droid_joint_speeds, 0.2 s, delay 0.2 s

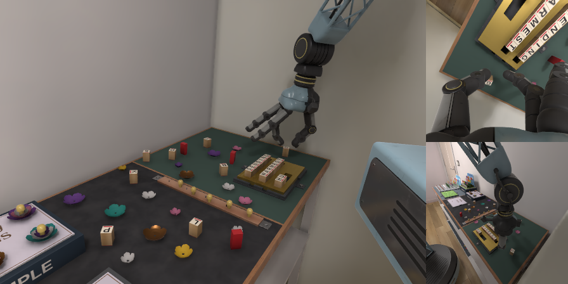R joints -5 49 13 97 -11 33 -76, 750 192 83, 4 8 -100, -15 99 7, 25, tips 0 -25 175, 30 118 163, 0 23 178, -30 125 157. Torso joints 587. Base. Camera -102 374 394, 93 6 -37, 9 -99 6

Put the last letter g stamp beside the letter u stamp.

[0.44, 0.21, 0.55, -0.23, -0.45, 0.21, -1.43, 0.84, 0.000, 0.000, 0.000, 0.000, 0.000, 0.000, 0.000, 0.000, 0.000, 0.000, 0.000, 0.000, 0.000, 0.000, 0.000, 0.00]
